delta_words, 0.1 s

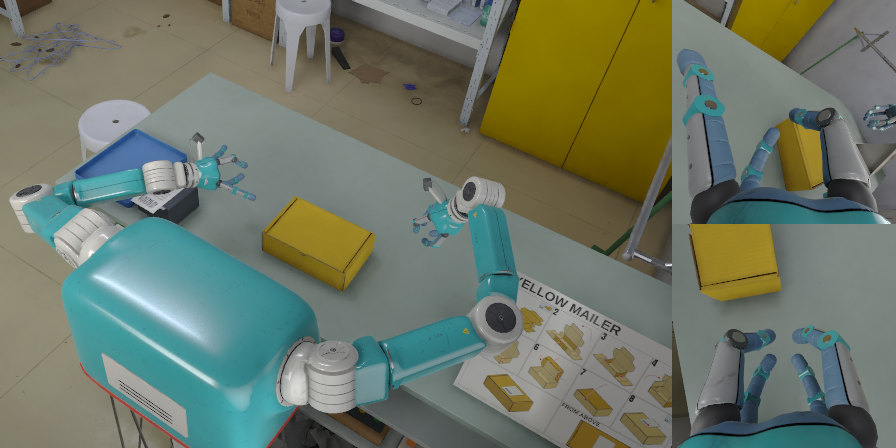R 306 1101 1009, -37 88 29, 93 34 15, 30, tips 0 -22 123, 22 0 123, 0 22 123, -22 0 123. L -141 1120 1194, 84 27 48, 26 -96 10, 20, tips 0 17 123, 92 0 112, 0 -17 123, -96 0 108. Base. Camera 2072, 6 73 68, 100 -9 0

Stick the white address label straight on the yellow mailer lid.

R down 1 close 1t500500500i500500500m500500500r500500500 L left 38 down 7 away 22 tipnear 1 ccw 8 tipright 1 open 1t500500500i504500496m500499500r500500499 B500500500
